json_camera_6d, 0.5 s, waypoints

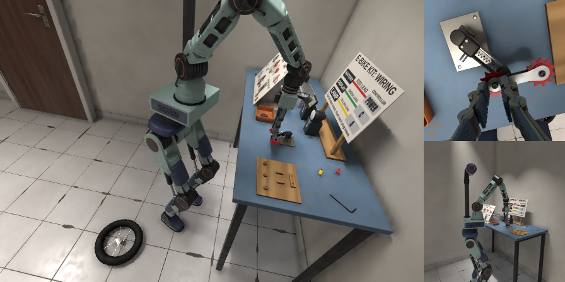R 296 -68 970, -11 75 65, -16 64 -76, 19. Base. Camera 662, 11 -74 -66
{"arm": {"position": [0.296, -0.068, 0.970], "rotation": [0.981, 0.185, -0.051, -0.159, 0.636, -0.755], "gripper": 0.019}, "base": [0.000, 0.000, 0.000]}

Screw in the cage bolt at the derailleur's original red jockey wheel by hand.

{"arm": {"position": [0.298, -0.065, 0.972], "rotation": [0.952, 0.267, -0.151, -0.288, 0.610, -0.738], "gripper": 0.000}, "base": [0.000, 0.000, 0.000]}
